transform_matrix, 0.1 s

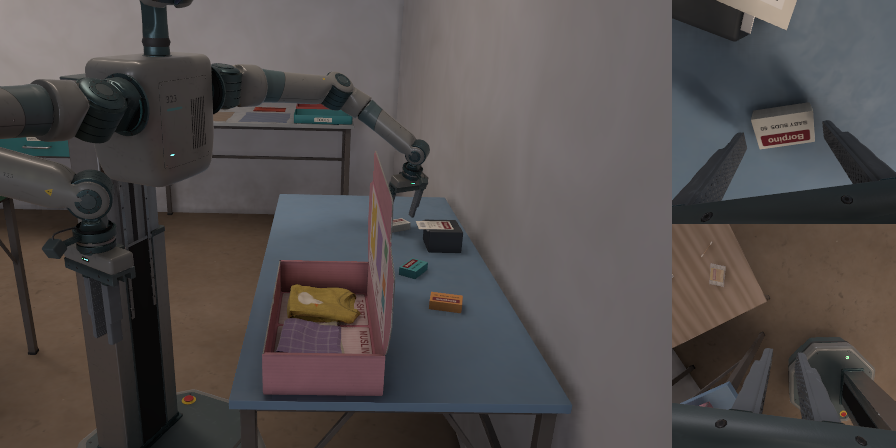R 297 -490 192, 0 0 -100, -98 17 0, 30. L 464 747 55, -24 18 -96, -61 -80 0, 101. Base. Camera 1025 -1195 752, -36 87 -34, 92 39 3
right matrix: -0.173 -0.985 0.001 0.297 -0.985 0.173 0.005 -0.490 -0.005 -0.001 -1.000 0.192; gripper: 0.030
left matrix: 0.760 -0.605 -0.237 0.464 -0.579 -0.796 0.176 0.747 -0.295 0.003 -0.955 0.055; gripper: 0.101
base: 0.000 0.000 0.000

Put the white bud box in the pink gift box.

right matrix: -0.173 -0.985 0.002 0.297 -0.985 0.173 0.005 -0.490 -0.005 -0.001 -1.000 0.192
left matrix: 0.760 -0.601 -0.246 0.459 -0.571 -0.799 0.187 0.753 -0.309 -0.002 -0.951 0.031
